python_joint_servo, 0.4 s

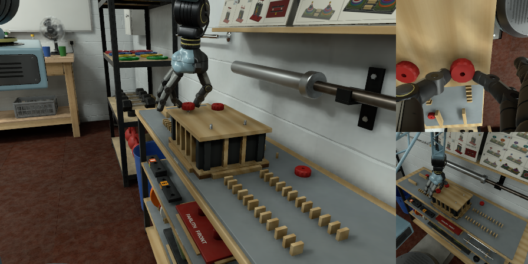R joints 27 38 36 126 -36 23 -130, 592 52 167, 2 16 -99, -97 26 2, 35, tips 0 -31 175, 30 95 177, 0 28 178, -30 94 176. Torso joints 584. Camera 181 -799 389, 44 83 -33, 89 -46 1
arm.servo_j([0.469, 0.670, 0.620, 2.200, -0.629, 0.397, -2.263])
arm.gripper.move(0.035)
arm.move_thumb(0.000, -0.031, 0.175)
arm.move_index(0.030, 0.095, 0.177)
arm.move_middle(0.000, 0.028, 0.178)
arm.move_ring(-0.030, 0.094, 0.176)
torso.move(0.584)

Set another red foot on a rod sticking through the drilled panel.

arm.servo_j([0.456, 0.680, 0.603, 2.200, -0.640, 0.383, -2.254])
arm.gripper.move(0.020)
arm.move_thumb(0.000, -0.020, 0.172)
arm.move_index(0.030, 0.095, 0.176)
arm.move_middle(0.000, 0.012, 0.172)
arm.move_ring(-0.030, 0.094, 0.177)
